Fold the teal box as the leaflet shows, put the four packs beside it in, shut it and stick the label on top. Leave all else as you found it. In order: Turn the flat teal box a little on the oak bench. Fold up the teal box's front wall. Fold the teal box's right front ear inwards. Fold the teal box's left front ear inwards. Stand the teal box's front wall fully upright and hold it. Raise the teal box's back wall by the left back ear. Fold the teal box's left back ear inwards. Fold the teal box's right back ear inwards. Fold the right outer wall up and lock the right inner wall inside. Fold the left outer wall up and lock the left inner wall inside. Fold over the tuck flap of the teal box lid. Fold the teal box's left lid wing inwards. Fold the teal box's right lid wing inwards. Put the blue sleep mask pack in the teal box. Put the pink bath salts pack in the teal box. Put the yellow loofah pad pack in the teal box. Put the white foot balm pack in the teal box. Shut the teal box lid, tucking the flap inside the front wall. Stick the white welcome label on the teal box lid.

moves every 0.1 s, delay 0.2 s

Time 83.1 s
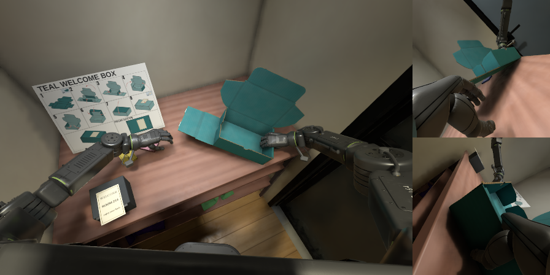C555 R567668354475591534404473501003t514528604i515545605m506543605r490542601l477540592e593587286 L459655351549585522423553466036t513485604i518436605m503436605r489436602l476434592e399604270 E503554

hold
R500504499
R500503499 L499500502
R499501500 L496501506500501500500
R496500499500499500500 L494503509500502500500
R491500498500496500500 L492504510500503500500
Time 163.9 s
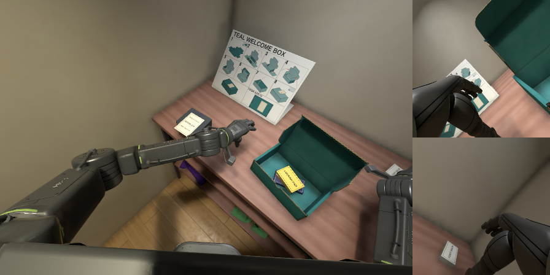C555 R667638306554581524574441533081t512490603i518589604m503589606r490590602l477585587e586619223 L537635346540587530431550447078t513506605i518415606m503415605r489415602l477415588e433601297 E503554

Re510519498 Le497512510
Re510519499 Le497512509
Re510519499 Le497512509
Re510519500 Le498512509
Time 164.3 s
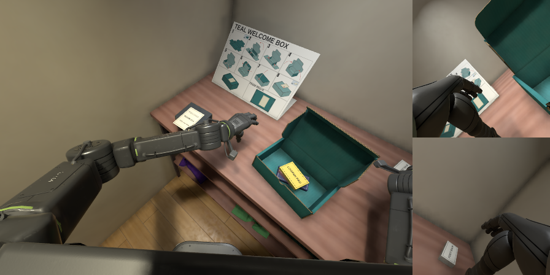C555 R667628306554581524574441533081t512490603i518589604m503589606r490590602l477585587e589616222 L537626346540587530431550447078t513506605i518415606m503415605r489415602l477415588e431595300 E503554

Re510519500 Le498512509
Re510518501 Le498511508
Re508516501 Le499510507
R499499499e507513502 L499500499e499508506
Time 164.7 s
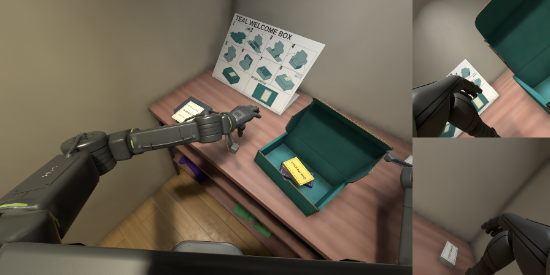C555 R667619306554581524574441533081t512490603i518589604m503589606r490590602l477585587e593614221 L537617346540587530431550447078t513506605i518415606m503415605r489415602l477415588e430591303 E503554

Re505511502 Le500506504
Re504508501 Le500505503
R499500499
hold
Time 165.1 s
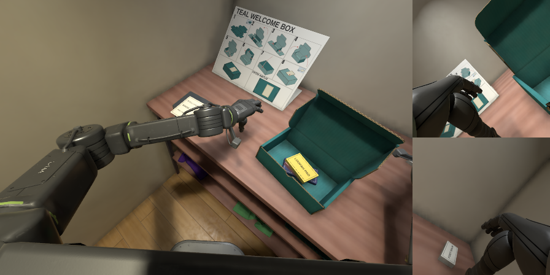C555 R667613306554581524574441533081t512490603i518589604m503589606r490590602l477585587e595613222 L537611346540587530431550447078t513506605i518415606m503415605r489415602l477415588e430588305 E503554

hold
R501500500500500501500
R508504505497499506500
R517509511493498512500
R522513515491497516500
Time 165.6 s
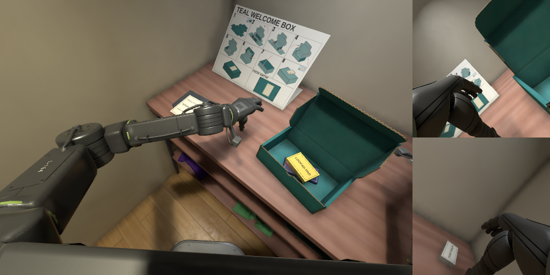C555 R667613306554581524574441533081t512490603i518589604m503589606r490590602l477585587e596613222 L537610346540587530431550447078t513506605i518415606m503415605r489415602l477415588e430587306 E503554

R525514515490497518500
R525513515491497518500
R525512515491497518500
R525513516491496518500
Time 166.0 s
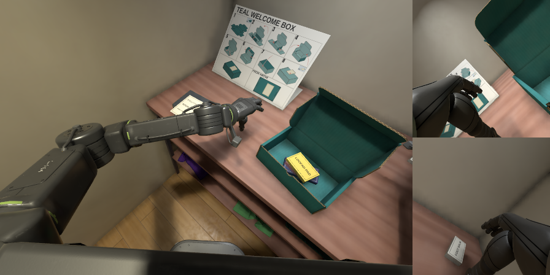C555 R674617310539591517581458540081t512490603i518589604m503589606r490590602l477585587e604606228 L537610346540587530431550447078t513506605i518415606m503415605r489415602l477415588e430587306 E503554

R526513516490496519500
R526514516490497519500
R525512514491497517500
R516508509494498512500
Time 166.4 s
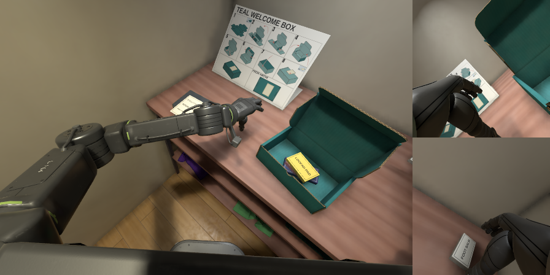C555 R682623316517598508586482547081t512490603i518589604m503589606r490590602l477585587e612596240 L537610346540587530431550447078t513506605i518415606m503415605r489415602l477415588e430587306 E503554

R507502504
R501499500
hold
hold
